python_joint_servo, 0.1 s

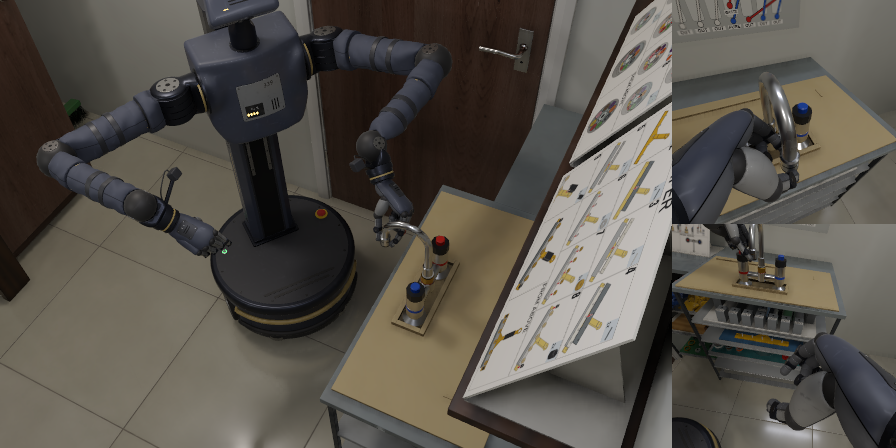R joints 95 80 -90 112 118 -55 7, 458 -251 141, -23 44 -87, 88 47 0, 20, tips 15 22 124, 15 72 125, 6 43 74, -10 41 66, -21 39 59. L joints 106 36 -103 98 56 -63 121, 665 102 165, 32 -47 -82, -82 -57 0, 9, tips 15 -29 124, 16 -64 125, 6 -43 69, -10 -40 61, -21 -39 55. Torso joints 621. Base. Camera 1636 -370 1556, -59 21 -77, 41 91 -7
right.servo_j([1.657, 1.398, -1.567, 1.962, 2.064, -0.955, 0.125])
right.gripper.move(0.020)
right.move_thumb(0.015, 0.022, 0.124)
right.move_index(0.015, 0.072, 0.125)
right.move_middle(0.006, 0.043, 0.074)
right.move_ring(-0.010, 0.041, 0.066)
right.move_little(-0.021, 0.039, 0.059)
left.servo_j([1.842, 0.628, -1.796, 1.716, 0.978, -1.091, 2.107])
left.gripper.move(0.009)
left.move_thumb(0.015, -0.029, 0.124)
left.move_index(0.016, -0.064, 0.125)
left.move_middle(0.006, -0.043, 0.069)
left.move_ring(-0.010, -0.040, 0.061)
left.move_little(-0.021, -0.039, 0.055)
torso.move(0.621)
base.move(0.000, 0.000, 0.000)

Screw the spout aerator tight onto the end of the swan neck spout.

right.servo_j([1.658, 1.398, -1.566, 1.961, 2.065, -0.956, 0.125])
right.move_index(0.015, 0.071, 0.125)
right.move_middle(0.006, 0.044, 0.074)
right.move_little(-0.022, 0.040, 0.060)
left.servo_j([1.855, 0.439, -1.807, 1.648, 0.962, -1.479, 2.519])
left.gripper.move(0.000)
left.move_thumb(0.017, -0.043, 0.120)
left.move_index(0.018, -0.050, 0.121)
left.move_middle(0.006, -0.043, 0.067)
left.move_ring(-0.010, -0.040, 0.059)
left.move_little(-0.021, -0.039, 0.054)
